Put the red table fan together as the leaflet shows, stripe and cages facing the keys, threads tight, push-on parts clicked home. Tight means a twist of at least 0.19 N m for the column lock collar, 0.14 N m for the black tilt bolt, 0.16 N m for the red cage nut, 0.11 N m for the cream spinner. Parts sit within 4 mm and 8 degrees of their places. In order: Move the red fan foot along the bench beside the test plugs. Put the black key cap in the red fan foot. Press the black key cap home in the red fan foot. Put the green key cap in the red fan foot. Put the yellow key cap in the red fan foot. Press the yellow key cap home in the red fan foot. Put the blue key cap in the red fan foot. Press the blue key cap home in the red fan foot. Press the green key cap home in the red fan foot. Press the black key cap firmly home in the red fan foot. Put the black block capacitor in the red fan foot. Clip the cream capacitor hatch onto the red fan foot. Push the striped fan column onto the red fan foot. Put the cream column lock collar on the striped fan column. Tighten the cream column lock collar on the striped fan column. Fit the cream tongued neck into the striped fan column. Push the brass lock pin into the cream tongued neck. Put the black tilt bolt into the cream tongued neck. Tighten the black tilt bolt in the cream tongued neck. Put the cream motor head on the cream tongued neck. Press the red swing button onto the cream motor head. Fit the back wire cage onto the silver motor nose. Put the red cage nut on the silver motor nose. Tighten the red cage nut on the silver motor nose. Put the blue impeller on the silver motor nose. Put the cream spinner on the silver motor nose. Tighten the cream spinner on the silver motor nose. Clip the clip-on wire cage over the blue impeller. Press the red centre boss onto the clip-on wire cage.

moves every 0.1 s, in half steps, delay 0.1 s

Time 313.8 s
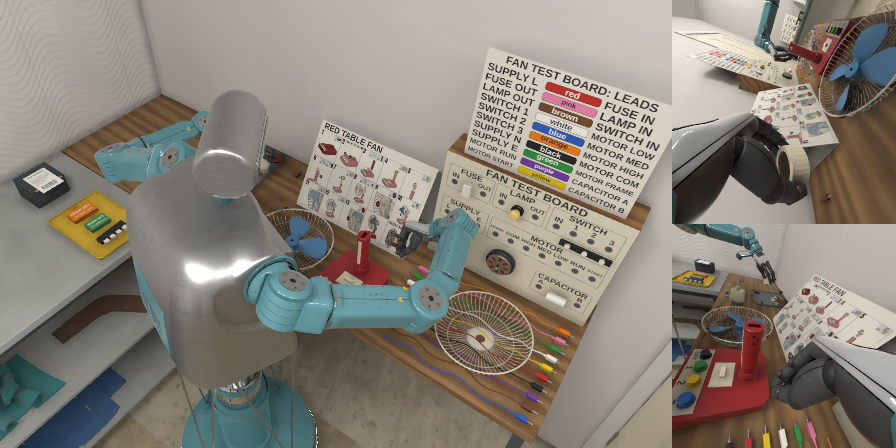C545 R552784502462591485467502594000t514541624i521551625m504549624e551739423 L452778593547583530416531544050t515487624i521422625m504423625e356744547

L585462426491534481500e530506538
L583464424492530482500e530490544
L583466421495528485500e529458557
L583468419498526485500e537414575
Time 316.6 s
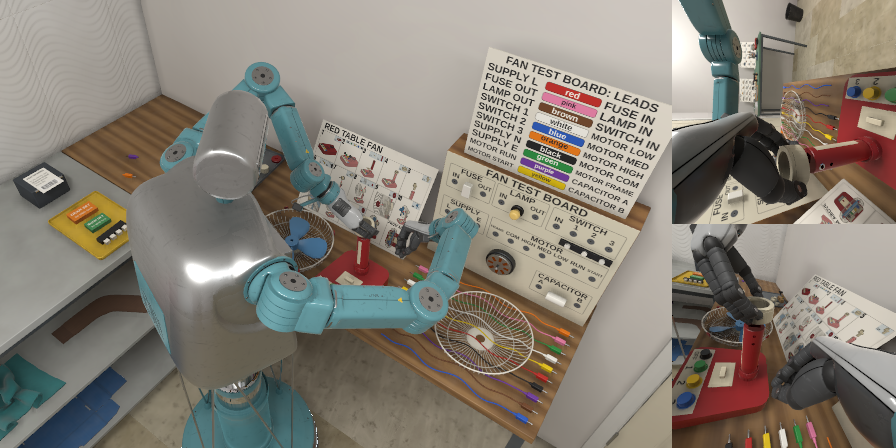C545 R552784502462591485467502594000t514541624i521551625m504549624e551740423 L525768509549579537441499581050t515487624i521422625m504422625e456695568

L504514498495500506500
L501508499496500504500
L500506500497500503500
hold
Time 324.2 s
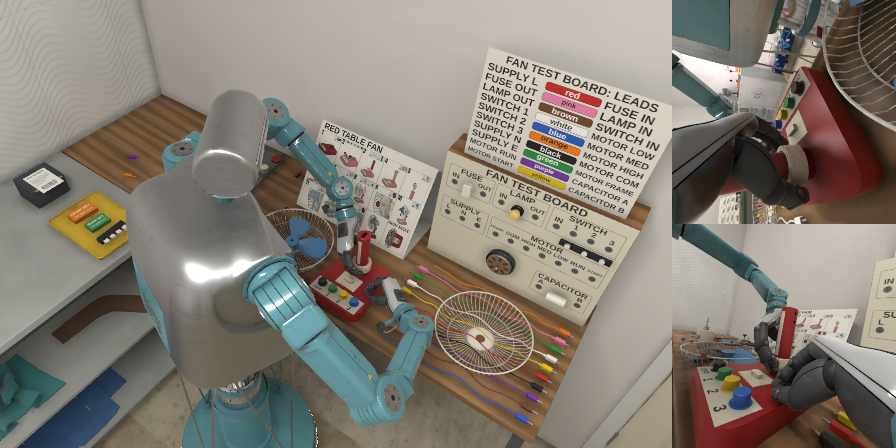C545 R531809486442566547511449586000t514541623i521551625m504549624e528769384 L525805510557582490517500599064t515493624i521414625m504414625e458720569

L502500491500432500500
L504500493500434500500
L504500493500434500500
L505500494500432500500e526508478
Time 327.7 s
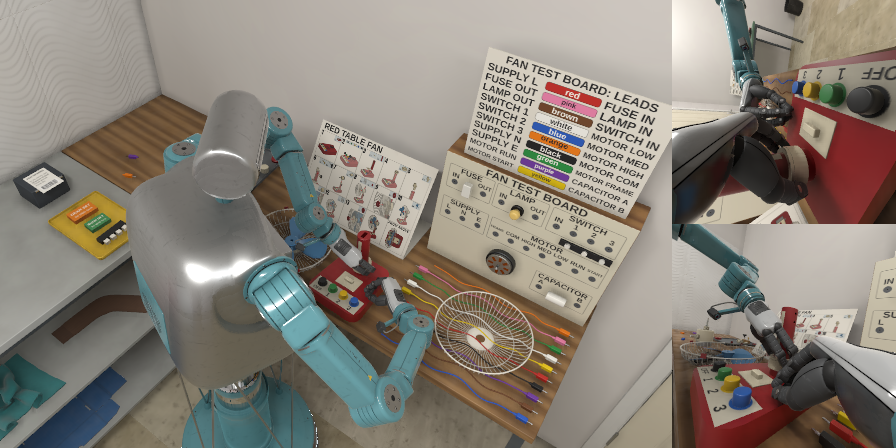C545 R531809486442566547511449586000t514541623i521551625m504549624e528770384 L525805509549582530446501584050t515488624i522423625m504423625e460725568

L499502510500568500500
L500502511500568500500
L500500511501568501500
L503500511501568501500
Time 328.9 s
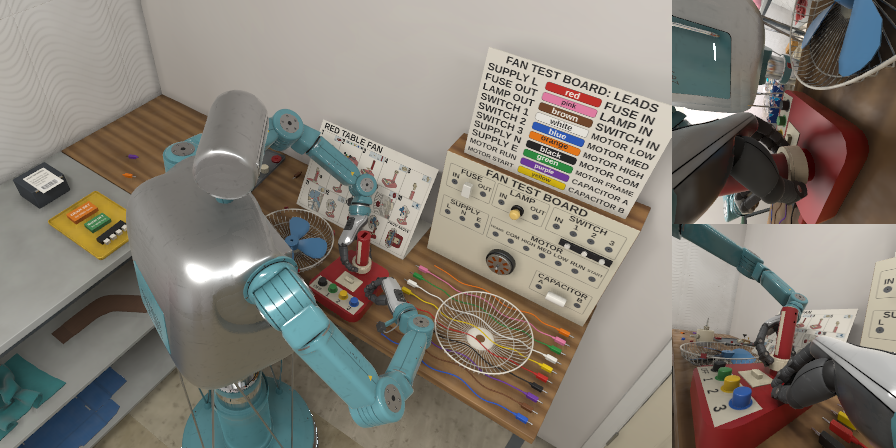C545 R531809486442566547511449586000t514541624i521550625m504550624e528769384 L525805511540581456573501568050t514487624i521422625m504422625e470726559

L504500501
L503500500500500500500
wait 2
Lt500492499i500506499m500503499
Lt500497500i500502500m500501500
Lt500501500i500499500m500499500
Lt500501500i500499500m500499500
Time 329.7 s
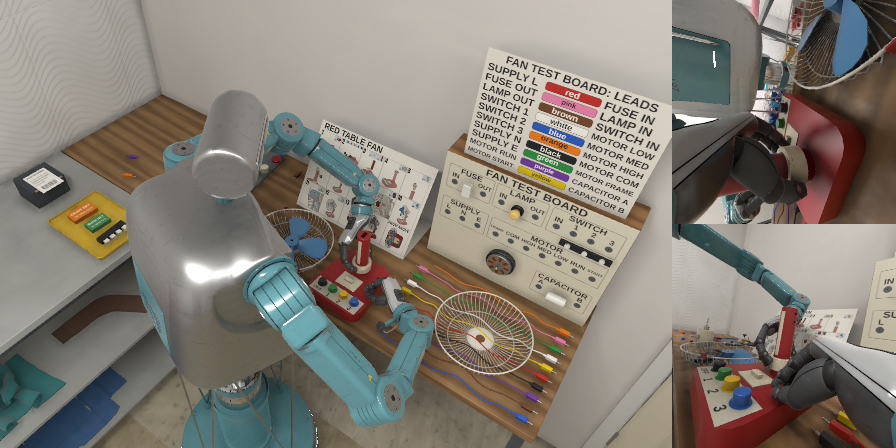C545 R531809486442566547511449586000t514541624i521550625m504549624e528769384 L525805511539581456575500566053t515489624i521420625m504420625e470726558

Lt500502500i500498500m500498500
Lt500503500i500498500m500498500
Lt500506500i500493500m500494500
Lt500504500
Lt500502500i500496500
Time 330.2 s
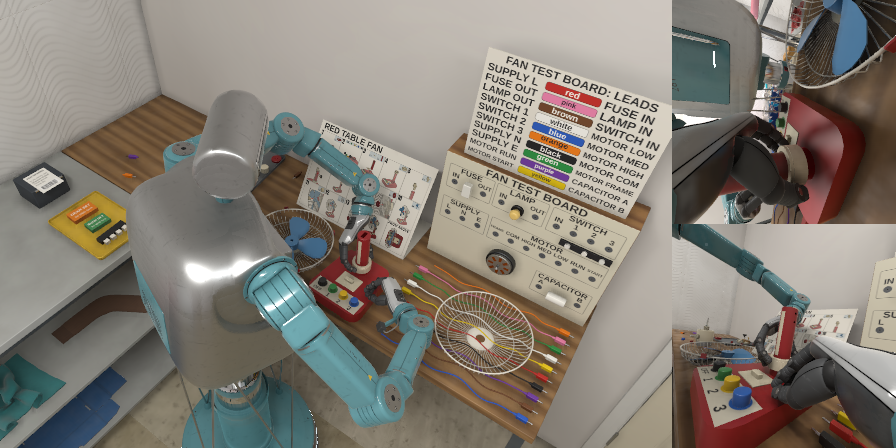C545 R531809486442566547511449586000t514541624i521550625m504549624e528769384 L526805511539581456575500566063t515493624i521414626m504415625e470726558

hold
L500500500500498500500t500499500
L499500499501484501500
L498500496504466501500
L497500494501450501500
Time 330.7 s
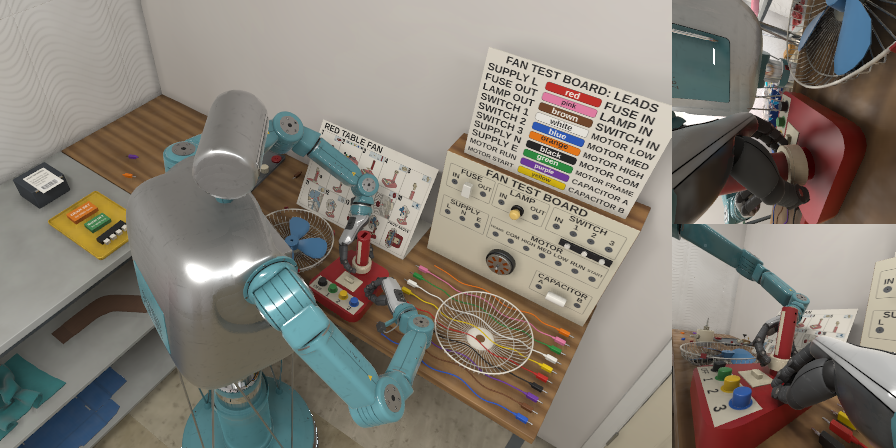C545 R531809486442566547511449586000t514541624i521550625m504550624e528769384 L526805511542581460569500572064t515493624i521413626m504414625e467724561

L497500494500440500500
L497500494500436500500
L498500493500434500500
L498500493500434500500
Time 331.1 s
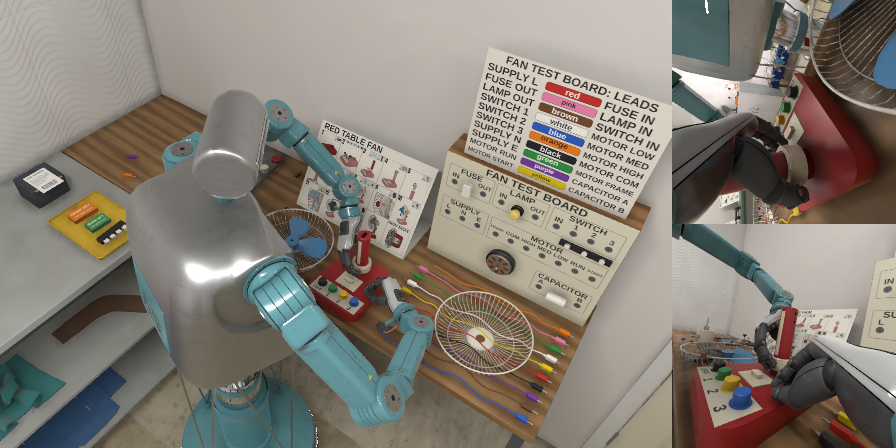C545 R531809486442566547511449586000t514541624i521550625m504549624e528769384 L525805510555582483531499595064t515493624i521413626m504414625e460720568

L501500493499434499500
L502500491499434499500
L502500491500434500500
L504500493500434500500
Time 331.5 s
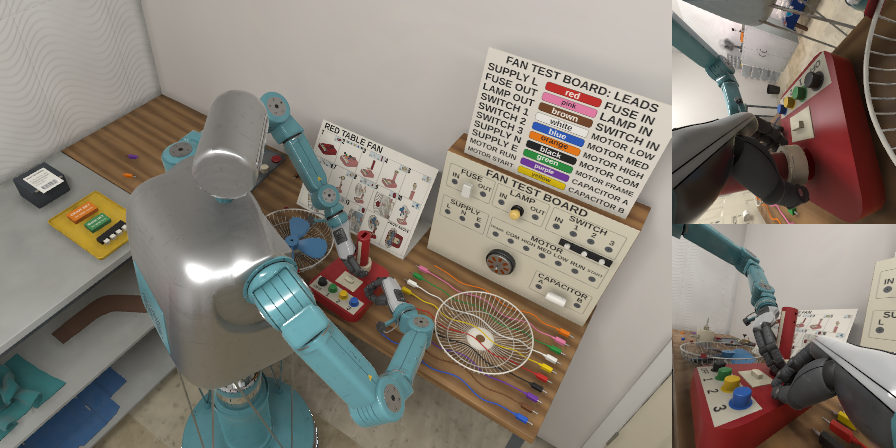C545 R531809486442566547511449586000t514541624i521550625m504549624e528769384 L525805509556582510482500598064t515492624i521413626m504414625e462715567

L505500494501436499500e519522482
L505500494501436499500e516538485
L506500497501434499500
L507500495501434499500
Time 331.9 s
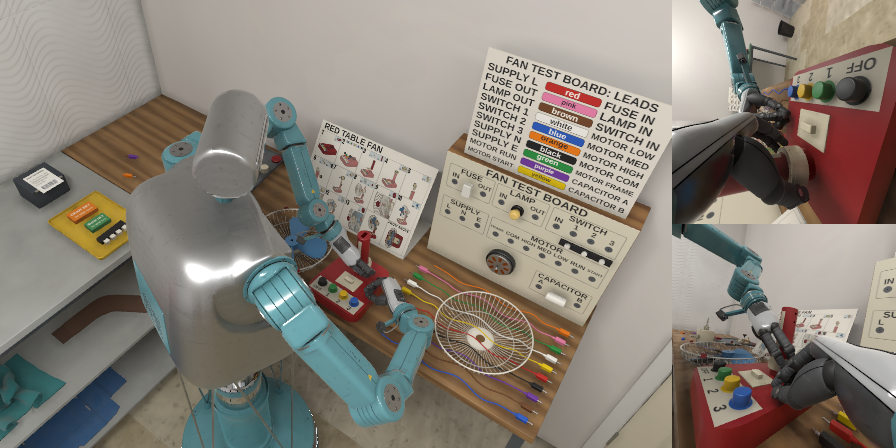C545 R531809486442566547511449586000t514541624i521550625m504549624e528770384 L526805509545582536437500578064t515492624i521413626m504414625e466722563

L510498495501434499500e523562464
Rt500502499 L510500495500434500500e513582463
L510502498500434500500e516574453
L508500500503434500500e526554442
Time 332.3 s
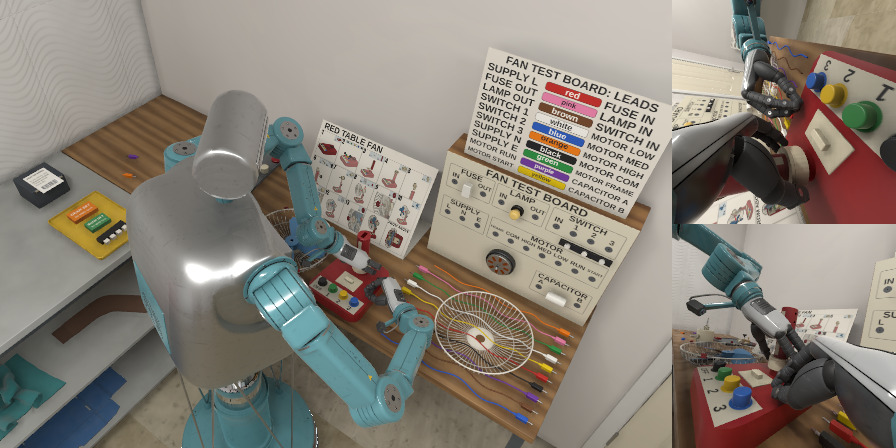C545 R531809486442566547511449586000t514541624i521550625m504549624e528769384 L526805508522582552408500539064t515492624i521413626m504414625e470736554

L510498498503436500500
L508500500501444499500
L507500501501458499500t500498500i500502500m500503500
L504500501501476499500t500495500i500505500m500505500
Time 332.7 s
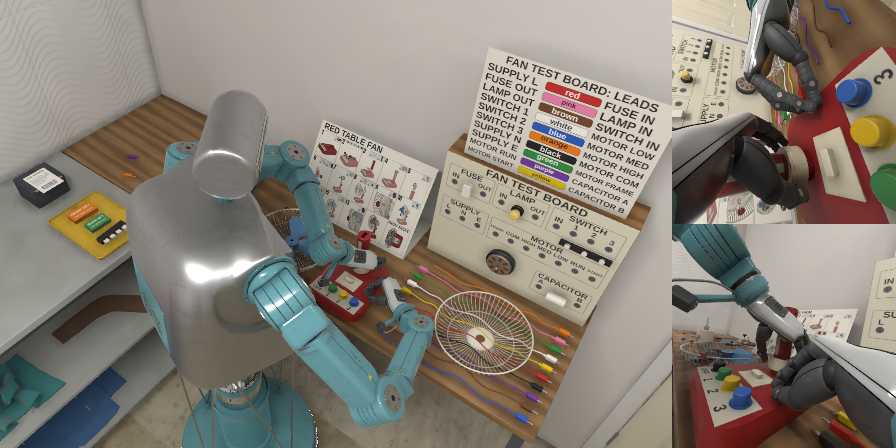C545 R531809486442566547511449586000t514540624i521550625m504550624e528769384 L527805509497582557400499496064t515492624i521413626m504414625e475743543

Rt501503499 Lm500505500
Lt500496500i500505500m500505500
Lt500496500i500505500m500505500
Lt500501500i500505500m500505500
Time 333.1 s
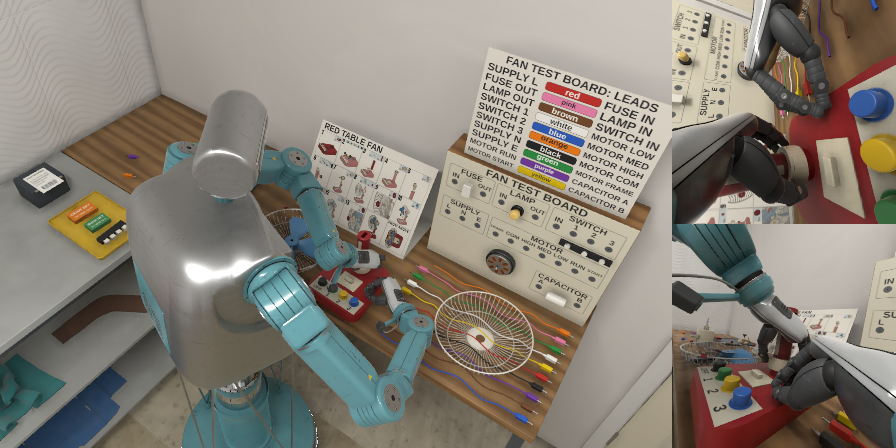C545 R531809486442566547511449586000t514541623i521550625m504549624e528769384 L527805509493582557401500489053t515488624i521419626m504420625e475744542

Li500505500m500501500
Lt500498500i500501500
Lt501492499i500502499m500501499
Lt501488499i499505499m500503499
L500500500500504500500i499506499m500504499
L500500500500518500500t500489499i500507499m500505499e498486517
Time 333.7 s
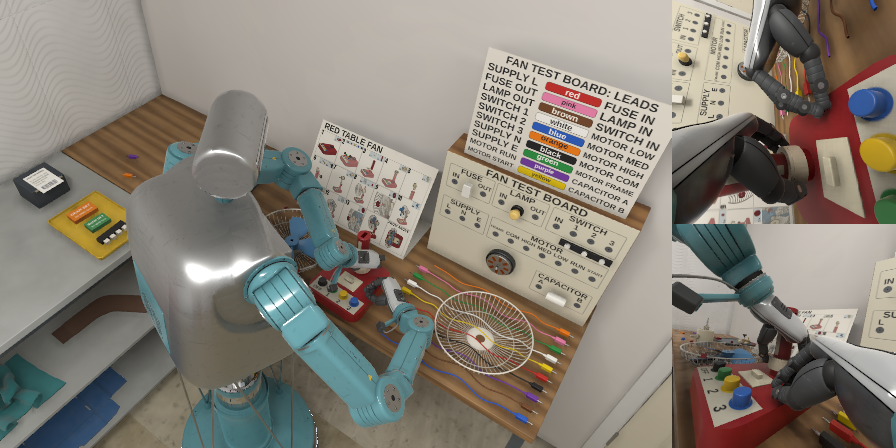C545 R531809486442566547511449586000t514541623i521550625m504549624e528769384 L527805509494582557400500490050t515487624i521422625m504421625e475744542

L497500500500534500500
L496500502500550500500
L493500502500562500500e473464559
L493500502499566501500e460472564
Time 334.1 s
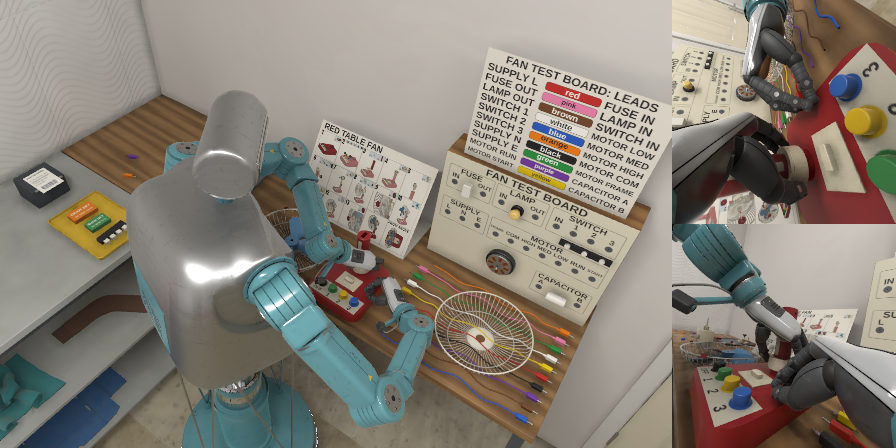C545 R531809486442566547511449586000t514541623i521550625m504549624e528769384 L526805509514581556403500524050t515487624i522423625m504422625e472738551

L493500505499568501500
L493500505500568500500
L495500506500568500500
L496500507500568500500
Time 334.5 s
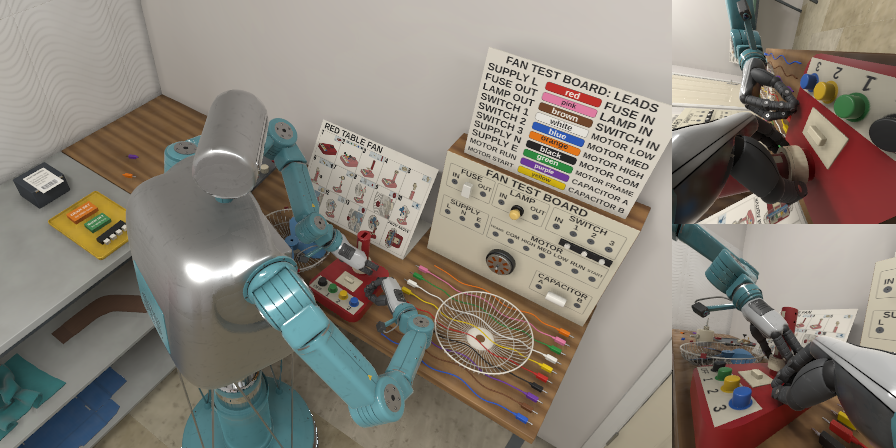C545 R531809486442566547511449586000t514541623i521550625m504549624e528769384 L526805509539582543427499568050t515487624i522423625m504422625e462731564

L495500509497568500500
L496500510499568501500
L499500510500568500500
L500502508500568500500
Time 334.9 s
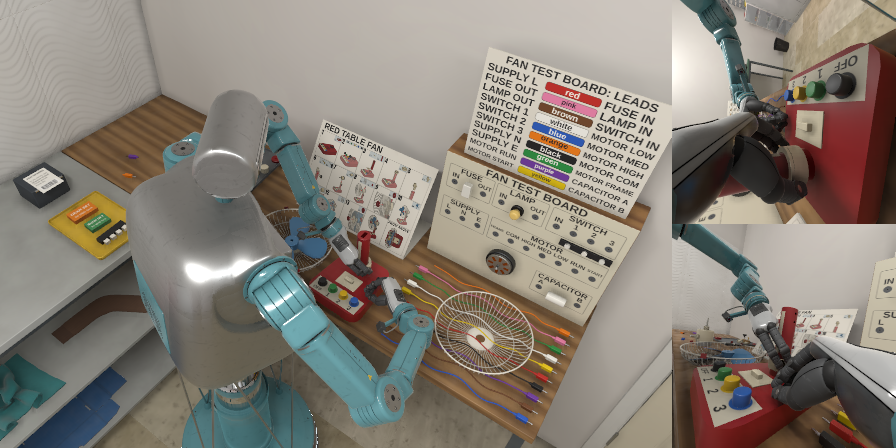C545 R531809486442566547511449586000t514541623i521550625m504549624e528769384 L525805509555582518469500595050t515487624i522423625m504422625e458722570

L502500510500568500500
L502500510500568500500
L503500511501568501500e527486479
L503500511501568501500
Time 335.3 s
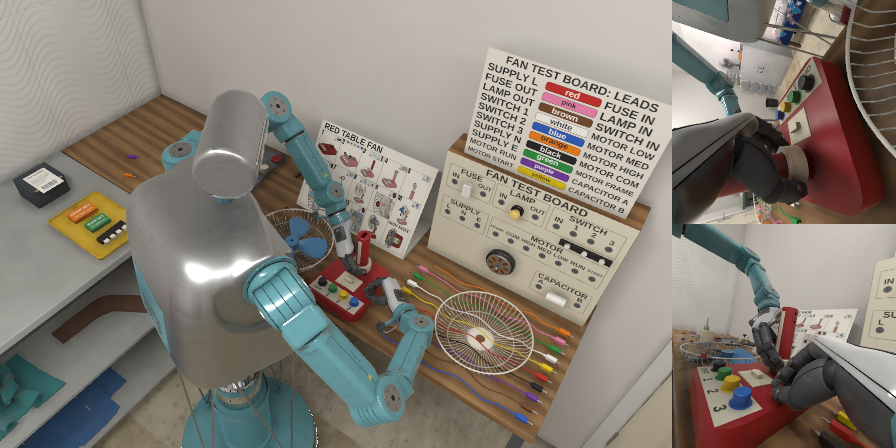C545 R531809486442566547511449586000t514541623i521550625m504549624e528769384 L525805510557581489519500598050t516487624i522423625m504422625e462715567

L505500510500568500500e529522475
L506500508500568500500e529540472
L509500508501564501500e532544465
L507500507501556501500e532542462
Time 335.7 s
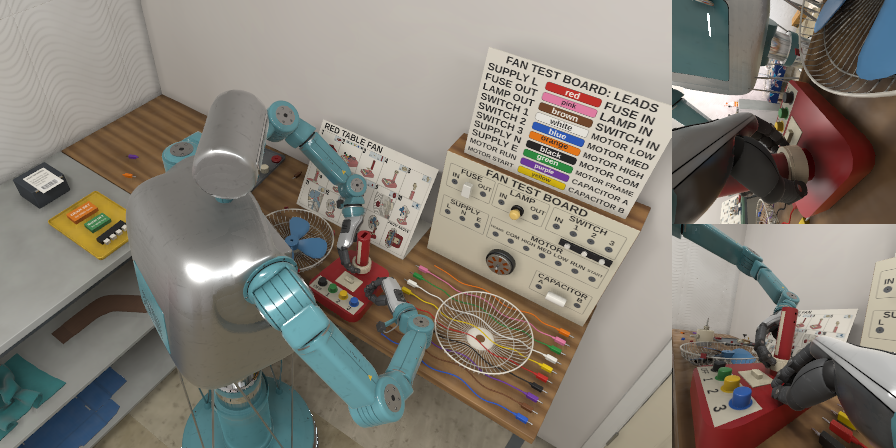C545 R531809486442566547511449586000t514541623i521550625m504549624e528769384 L525805510544582463565500576050t516487624i522422625m504422625e468722561

L506500505500542500500e525536466
L504500504500522500500e513522480
hold
hold
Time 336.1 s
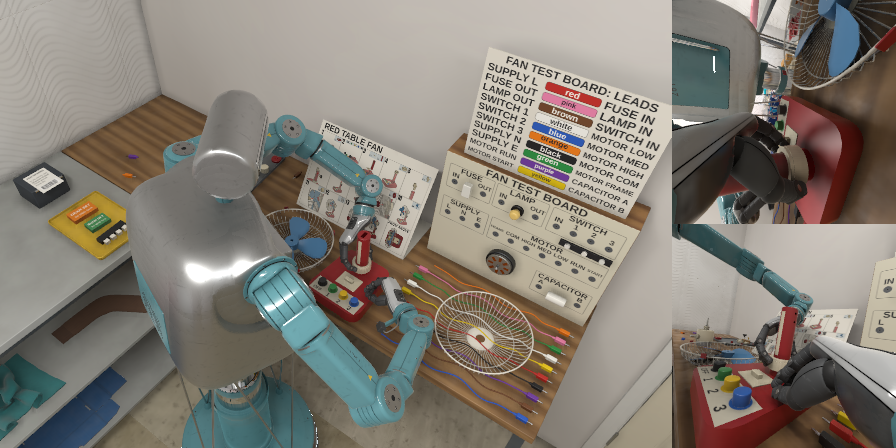C545 R531809486442566547511449586000t514541623i521550625m504550624e528769384 L525805511536582455579500562050t515487624i522422625m504422625e471727556

L501500501500500500500t499492500i499506500m500504500
Lt500497500i500502500m500501500
Lt500501500i500499500m500499500
Lt500502500
Lt500502500i500499500m500499500
Lt500503500i500498500m500498500
Lt500505500i500494500m500494500
Lt500504500
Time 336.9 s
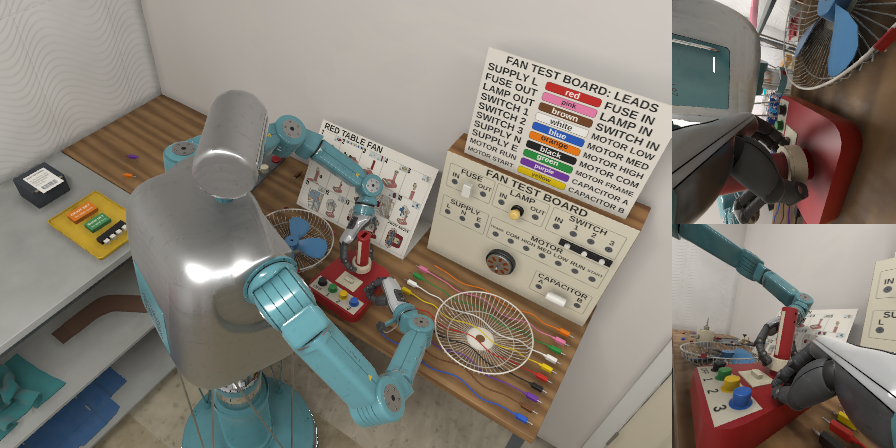C545 R531809486442566547511449586000t514541623i521550625m504549624e528769384 L526805511536582455579500562058t515491624i522417625m504417626e471727556

Lt500502500m500497500
hold
L501500499500498500500
L500502497500482500500
L497502497500462500500
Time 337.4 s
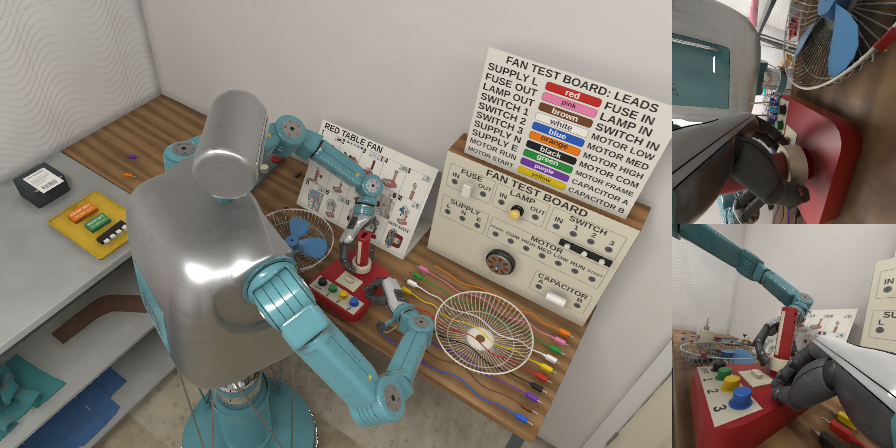C545 R531809486442566547511449586000t514541623i521550625m504550624e528769384 L526805511537582456577500564063t515492624i522414625m504414626e470727558

L496500496500442500500
L495500493500430500500
Rt501502499 L495500490500426500500
L497498492500424500500
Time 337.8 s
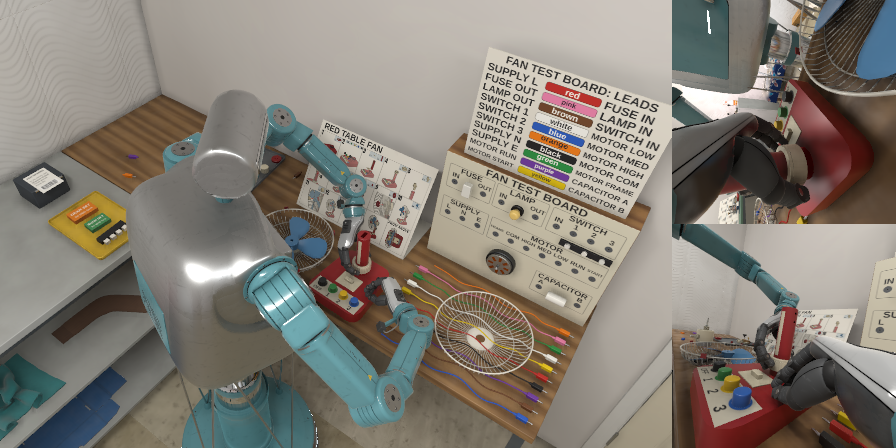C545 R531809486442566547511449586000t514541623i521550625m504549624e528769384 L525805510552582476542499591063t515492624i522414625m504414626e461722567

L500498492499424499500
Ri500498500 L501500490499424499500
L504500490499424499500
L505498491500424500500
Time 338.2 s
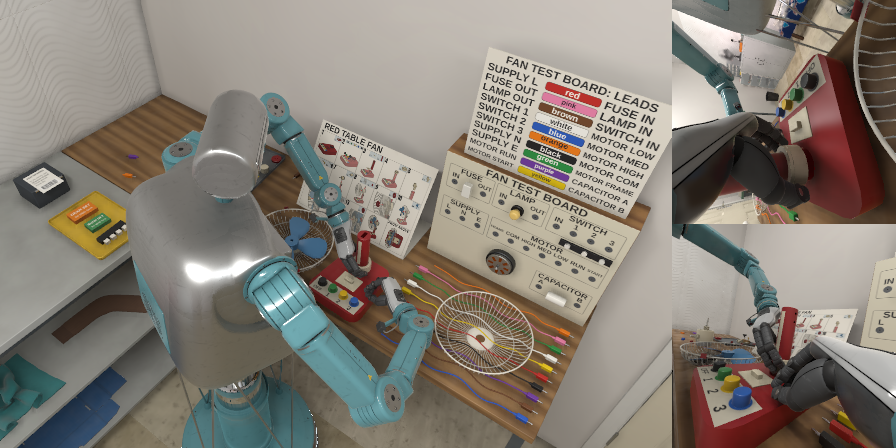C545 R531809486442566547511449586000t514540623i521550626m504549624e528769384 L525805509557582508486500599063t515492624i522414625m504414626e461716567

L505498494501424499500e527514476
Ri500498499 L505500494501424499500e515554484
L507502495501426501500e519564477
L510502495501426501500
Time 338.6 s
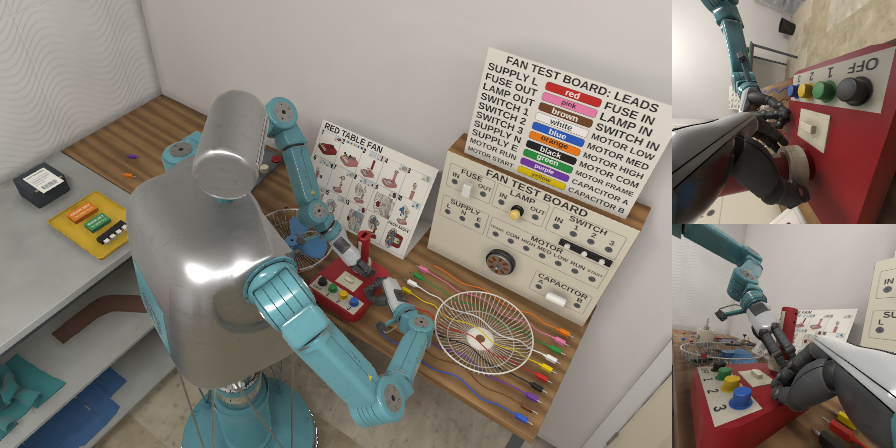C545 R531809486442566547511449586000t514540623i522550625m504549624e528769384 L526805509543582537435500576063t515493624i522414625m504414626e466723562

L511500494501424499500e524582454
Rt501503500 L511498497503424497500e515596451
L510500498501424499500e521578438
L511500500501424499500e530552429
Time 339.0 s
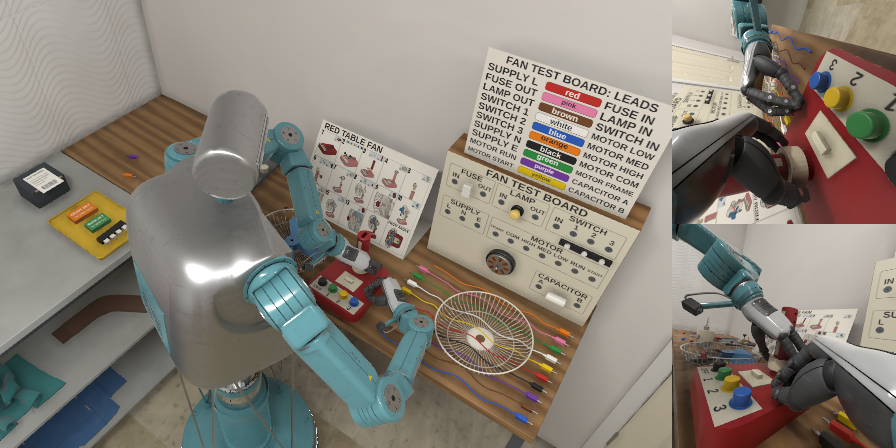C545 R531809486442566547511449586000t514540624i522550625m504549624e528769384 L526805509517582555405499530063t515493624i522414625m504414626e471739552

L511500500501436499500e527536435
L508500500501450499500t500497500i500503500m500503500e519526450
L504500501500472500500t500495500i500505500m500505500
Ri499497499 Lt500495500i500505500m500505500
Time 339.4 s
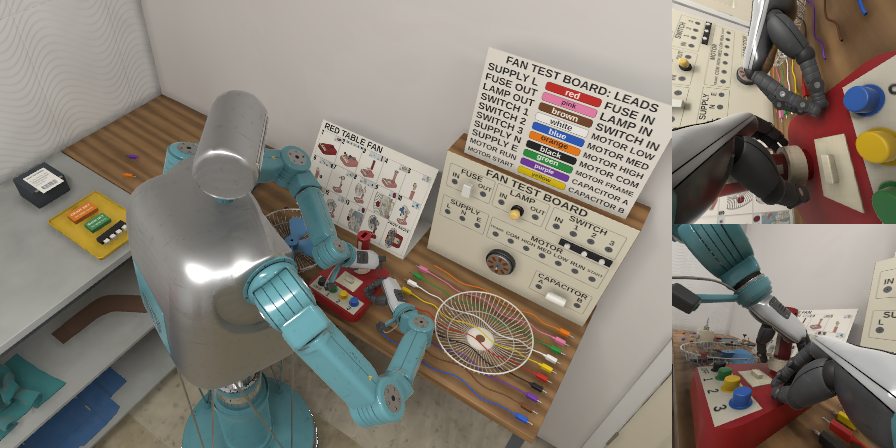C545 R531809486442566547511449586000t515541624i522550625m504550624e528769384 L527805508492582557401500487060t515491625i522415625m504416626e475745541

Lt500496500i500505500m500505500
Lt500496500i500505500m500505500
Lt500501500i500505500m500506500
Lt500499500i500501500m500501500
Lt500495500i499502500m500501499
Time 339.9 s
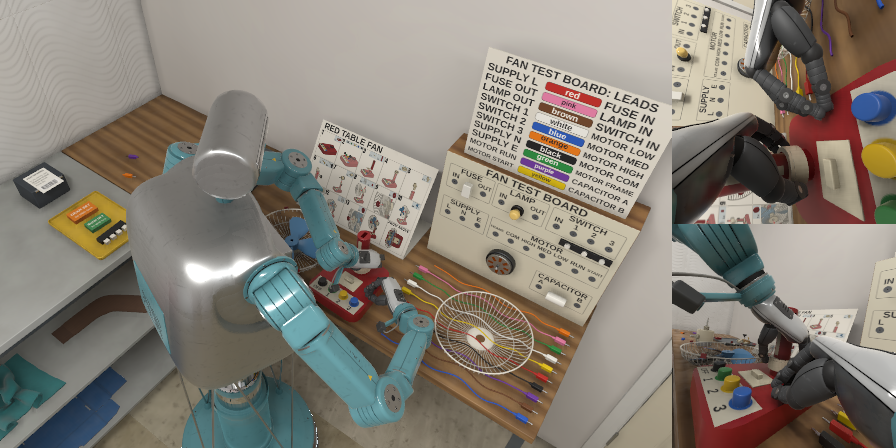C545 R531809486442566547511449586000t514541624i521550625m504549624e528769384 L527805509492582557401499486051t515488625i521422625m504422626e475745541

Lt500489499i499504499m500502499
Lt500488499i500506499m500503499
L501500501500502500500
L500500500500518500500t500489499i500507500m500505499
L497500500501538499500
L496500502501558499500
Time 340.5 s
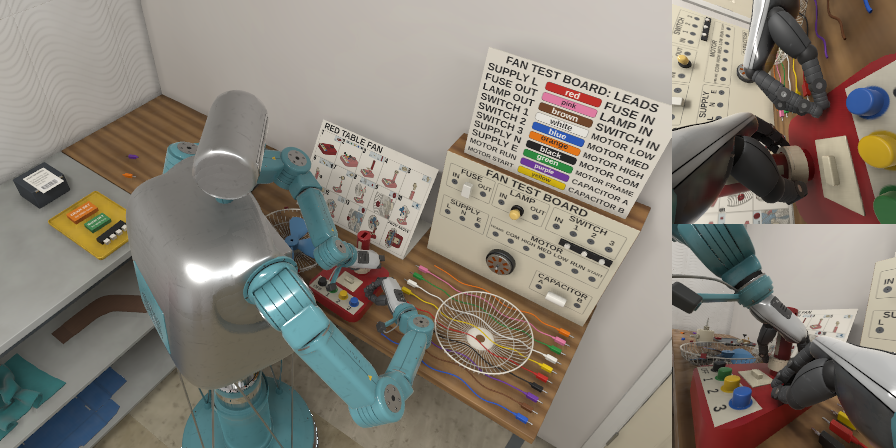C545 R531809486442566547511449586000t514541624i521550625m504549624e528769384 L527805508500582558400500500050t515487625i521423626m504422625e474743545

L493500502500570500500e470458568
L492500503499574501500
L492500506499576501500
L493500507500578500500e456448563
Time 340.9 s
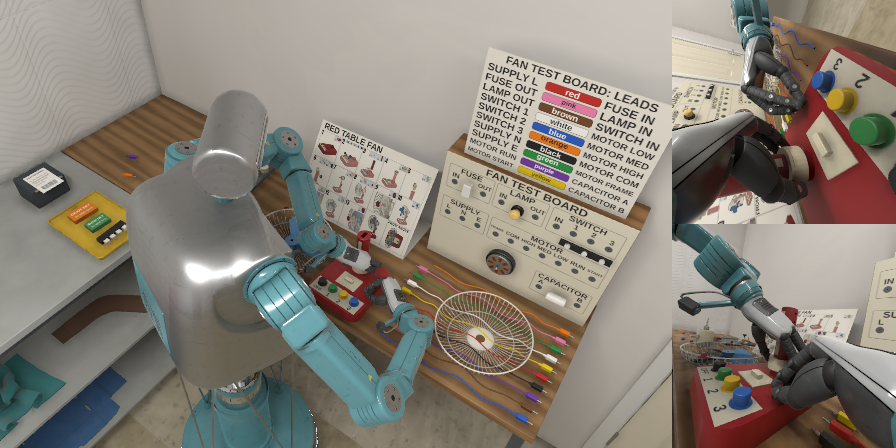C545 R531809486442566547511449586000t514541624i521550625m504550624e528769384 L526805508529582550414500551050t516488625i521423626m504423625e466735559

L495500509500578500500e460444553
Ri500498499 L495500509500576500500e466446542
L496500510500576500500e474446531
L498500511499576501500
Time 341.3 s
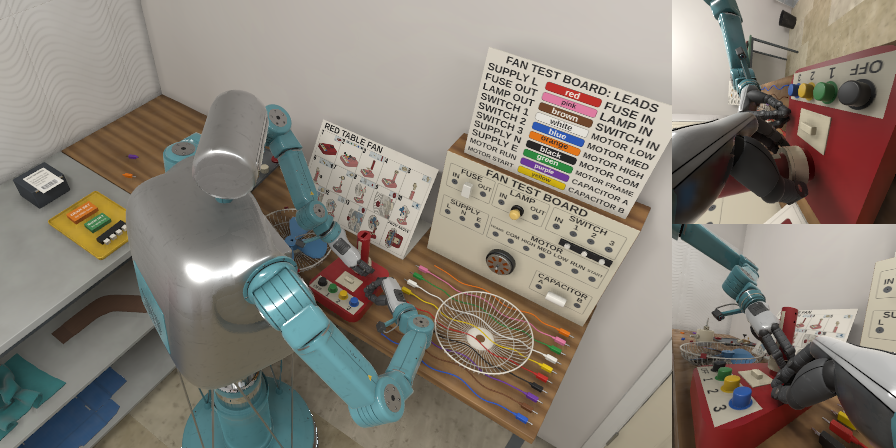C545 R531809486442566547511449586000t515541624i521550625m504549624e528769384 L525805509552581526455499589050t516488625i521423626m504423625e459723568

L500500511499576501500
L500500511500576500500
L502500513500578500500
L505500513500578500500
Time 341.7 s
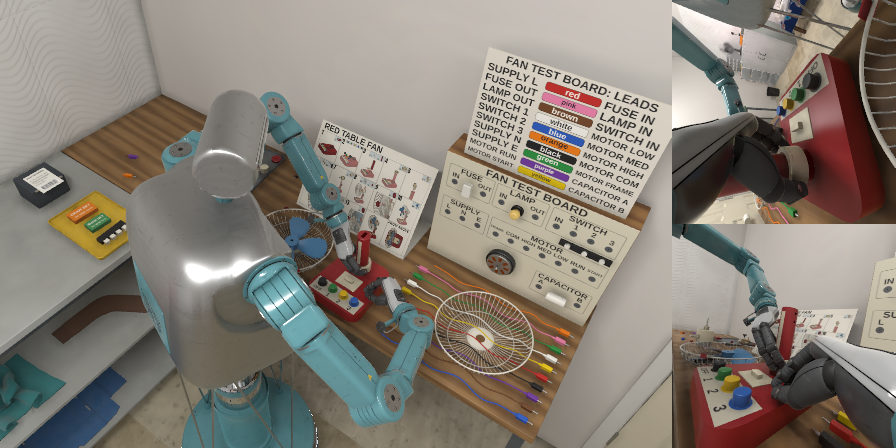C545 R531809486442566547511449586000t515541624i522550625m504549624e528769384 L525805510558581494511500599050t516488625i521423626m504422625e461716568

L506500511500576500500e534512472
L507500510501576501500e534538469
L507500510501572501500e534542463
L507500507499556499500e530538465
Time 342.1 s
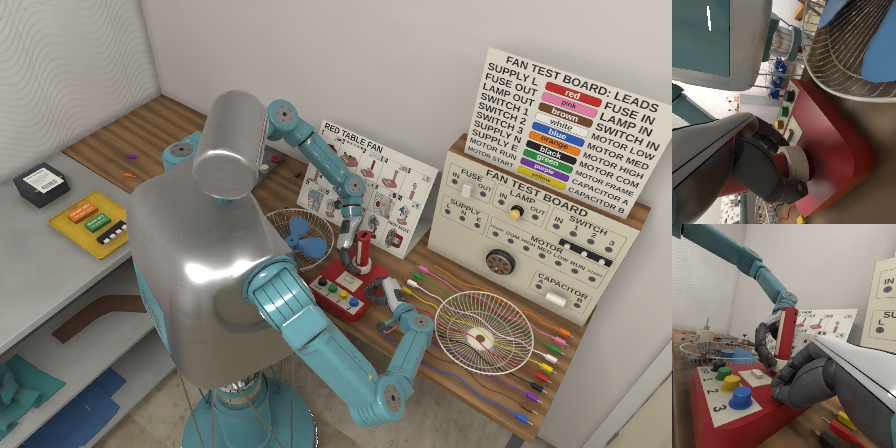C545 R531809486442566547511450586000t515541624i522550625m504549624e528769384 L525805511545582464562500578050t516487625i521422626m504422626e468722561

L506500505498538496500e520532475
Ri500497499 L504500504500518497500e508518488
hold
L503500500500500500500
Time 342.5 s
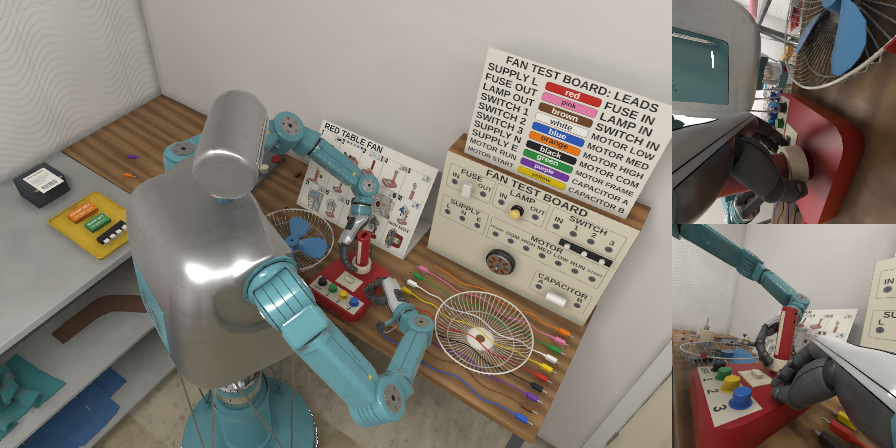C545 R531809486442566547511449586000t515541624i522550625m504550624e528769384 L525805511539581456575500566050t516487625i521422626m504422626e470726558

Ri499497499
Lt499492499i500506499m501504499
Lt499497500i500502500m500501500
Lt500501500i500499500m500499500
Lt500501500i500499500m500499500
Lt500502500i500498500m500498500
Lt500503500i500498500m500498500
Lt500506500i500493500m500494500
Lt499503500i500495500
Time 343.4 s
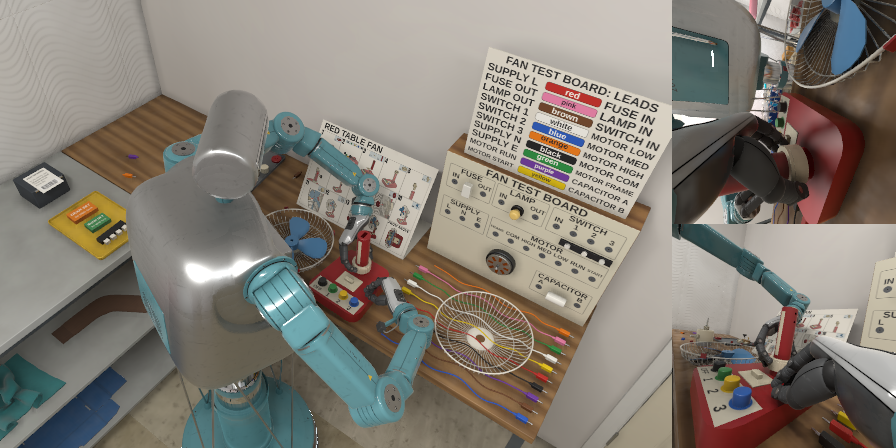C545 R531809486442566547511449586000t515541624i521550625m504550624e528769384 L526805511540581456575499566059t516491625i522417626m504417626e470726558

hold
hold
L500500500500496500500
L499500499500482503500
L497500497502464504500
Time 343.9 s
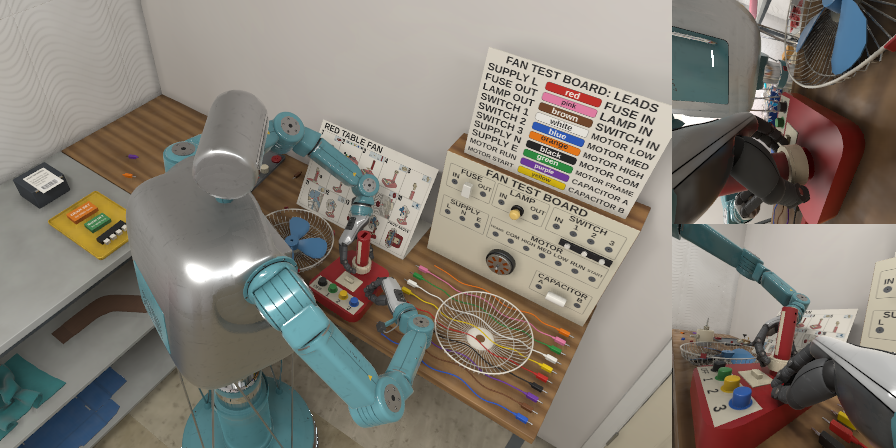C545 R531809486442566547511449586000t515541624i521550625m504550624e528769384 L526805511541581457573500568063t515492625i522414626m504414626e469725559

L497500494500444503500
L495500493500432500500
L495500493500428500500
L500500492500426500500
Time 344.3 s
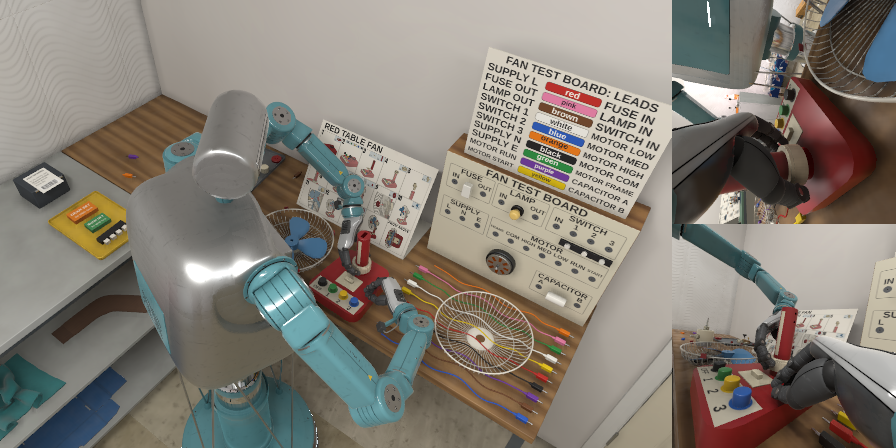C545 R531809486442566547511449586000t515541624i521550625m504549624e528769384 L525805510553582478538500593063t515492625i522414626m504414626e460721568

L501500490499426499500
L501498490499426499500
L502498491500426500500
Ri500498499 L505500491500426500500
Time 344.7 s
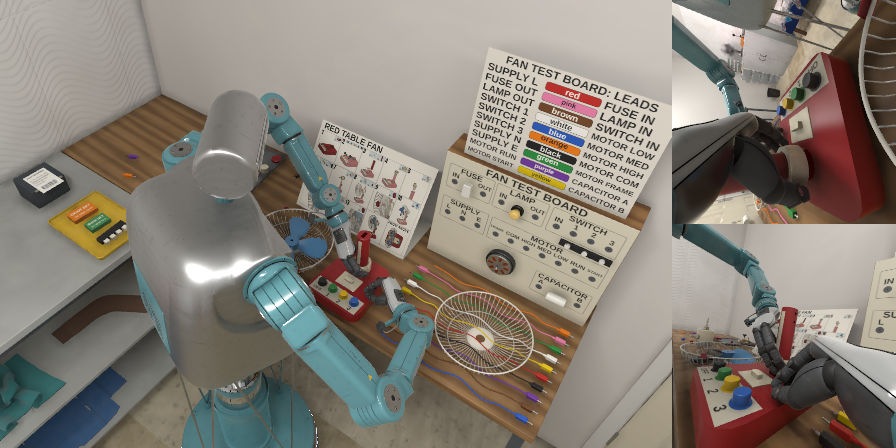C545 R531809486442566547511449586000t515541624i521550625m504549624e528769384 L525805509557582509483501599063t515492625i522414626m504414626e461716568

L507500493501426499500e520530481
L507500495501426499500e519550479
L506502497501426499500e528554466
L510500495501426499500
